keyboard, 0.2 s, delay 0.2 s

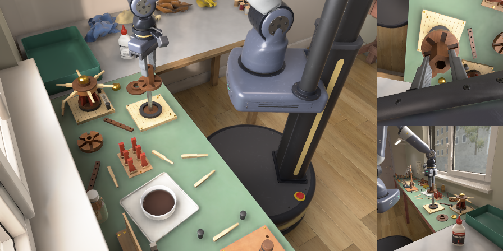R -122 628 858, 1 100 -1, -50 0 -86, 30. Base. Camera 833, 0 72 70, 100 -1 0

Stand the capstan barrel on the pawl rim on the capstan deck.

> f3 x30
